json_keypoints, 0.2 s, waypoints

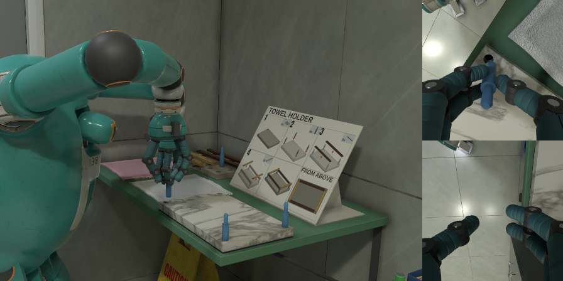R 337 -162 178, 1 0 -100, 87 50 1, 29, tips 0 -24 145, 12 23 146, -12 23 146. L 338 92 95, -2 0 -100, 48 88 -1, 6, tips 0 11 145, 12 -12 146, -12 -11 146. Base. Camera 365 -1324 507, 6 98 -21, 100 -6 3
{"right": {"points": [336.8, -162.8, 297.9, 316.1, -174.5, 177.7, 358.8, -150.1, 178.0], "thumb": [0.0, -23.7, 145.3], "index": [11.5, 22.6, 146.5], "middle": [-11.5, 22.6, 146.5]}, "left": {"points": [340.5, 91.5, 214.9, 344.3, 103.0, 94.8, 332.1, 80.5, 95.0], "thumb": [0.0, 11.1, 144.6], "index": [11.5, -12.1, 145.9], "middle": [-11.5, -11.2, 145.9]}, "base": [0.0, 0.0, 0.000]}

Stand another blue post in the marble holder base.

{"right": {"points": [336.9, -162.8, 297.7, 316.0, -174.6, 177.5, 359.0, -150.0, 177.8], "thumb": [0.0, -23.8, 145.3], "index": [11.5, 22.9, 146.2], "middle": [-11.5, 22.9, 146.2]}, "left": {"points": [336.0, 90.3, 198.9, 338.1, 98.9, 78.8, 328.5, 81.3, 79.0], "thumb": [0.0, 5.8, 142.4], "index": [11.5, -7.0, 144.1], "middle": [-11.5, -7.9, 144.8]}, "base": [0.2, -0.1, 0.000]}
